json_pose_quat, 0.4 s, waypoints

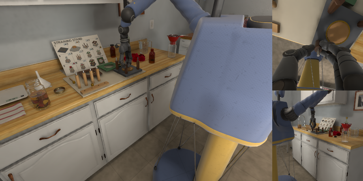R 622 -68 1014, 1 1 -100, 2 -100 -1, 12, tips 0 -19 176, 15 15 177, -15 15 177. Base. Camera -37 776 1426, 48 -71 -52, -84 -54 -2
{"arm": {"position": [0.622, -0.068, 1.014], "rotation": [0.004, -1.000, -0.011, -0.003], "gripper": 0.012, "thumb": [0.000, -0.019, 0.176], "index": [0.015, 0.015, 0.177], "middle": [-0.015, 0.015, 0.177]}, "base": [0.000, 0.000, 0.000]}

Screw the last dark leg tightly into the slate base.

{"arm": {"position": [0.625, -0.070, 1.015], "rotation": [0.003, -0.923, 0.384, -0.002], "gripper": 0.000, "thumb": [0.000, 0.008, 0.162], "index": [0.015, -0.005, 0.168], "middle": [-0.015, -0.006, 0.167]}}
